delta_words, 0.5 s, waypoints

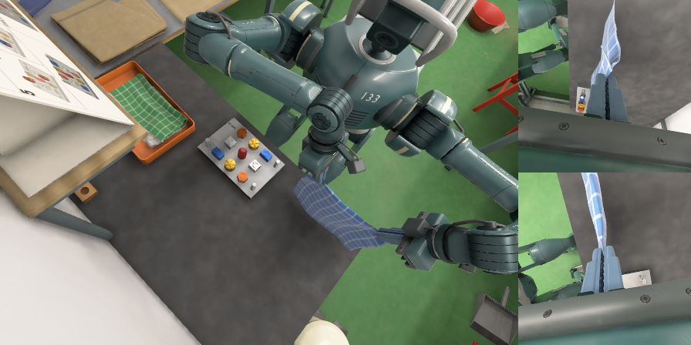R 237 567 218, 25 94 -24, -69 0 -72, 2. L 380 567 85, -26 94 23, -68 -1 -73, 2. Base. Camera 800, 15 92 36, 99 -16 0

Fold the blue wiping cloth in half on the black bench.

R right 0 open 1 L open 1 B500500500
